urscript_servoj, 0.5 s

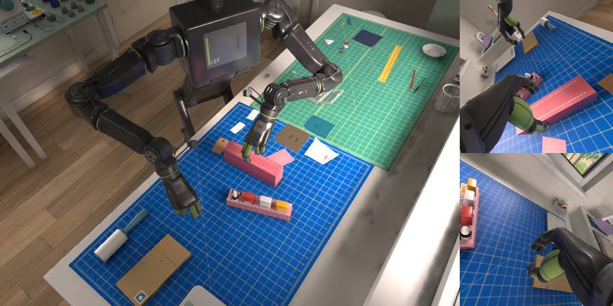R joints 86 70 -98 103 -113 46 -147, 517 -333 137, -1 1 -100, 98 18 -1, 36, tips 15 21 124, 24 72 125, 6 72 125, -10 41 66, -21 39 59. L joints 51 25 -66 116 48 -73 18, 384 -40 113, 0 -1 -100, -49 87 -1, 72, tips 15 -3 125, 24 -90 125, 6 -90 125, -10 -40 66, -22 -40 59. Torso joints 405. Base. Camera 1107 -429 1102, -59 24 -77, 43 90 -5
servoj([1.4999, 1.2207, -1.7072, 1.8045, -1.9760, 0.8074, -2.5636]) # right
rq_move(160) # right
set_thumb([0.015, 0.021, 0.124]) # right
set_index([0.024, 0.072, 0.125]) # right
set_middle([0.006, 0.072, 0.125]) # right
set_ring([-0.010, 0.041, 0.066]) # right
set_little([-0.021, 0.039, 0.059]) # right
servoj([0.8924, 0.4290, -1.1573, 2.0315, 0.8428, -1.2676, 0.3182]) # left
rq_move(63) # left
set_thumb([0.015, -0.003, 0.125]) # left
set_index([0.024, -0.090, 0.125]) # left
set_middle([0.006, -0.090, 0.125]) # left
set_ring([-0.010, -0.040, 0.066]) # left
set_little([-0.022, -0.040, 0.059]) # left
set_torso([0.405])
set_base([0.000, 0.000, 0.0000])

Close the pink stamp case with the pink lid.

servoj([1.5002, 1.2204, -1.7071, 1.8054, -1.9769, 0.8080, -2.5628]) # right
rq_move(159) # right
set_index([0.024, 0.073, 0.125]) # right
set_middle([0.006, 0.073, 0.125]) # right
set_little([-0.021, 0.040, 0.059]) # right
servoj([0.8622, 0.4242, -1.1818, 1.9992, 0.8088, -1.2371, 0.3021]) # left
rq_move(64) # left
set_thumb([0.015, -0.003, 0.124]) # left
set_index([0.023, -0.090, 0.125]) # left
set_ring([-0.010, -0.041, 0.065]) # left
set_base([0.000, 0.000, 0.0002])
